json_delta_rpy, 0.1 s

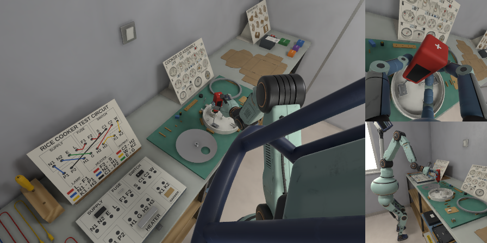R 441 -460 208, 76 -51 -39, -55 -83 1, 36, tips 0 -36 147, 13 16 142, -13 15 142. Base. Camera 106 337 967, 39 -54 -74, -79 -62 4

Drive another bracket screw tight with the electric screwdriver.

{"arm": {"grip": 0.15, "thumb": {"thumb_x": 0.0, "thumb_y": -1.6, "thumb_z": 0.4}, "index": {"index_x": 1.4, "index_y": 0.9, "index_z": 1.0}, "middle": {"middle_x": -0.3, "middle_y": 1.6, "middle_z": 0.7}}}
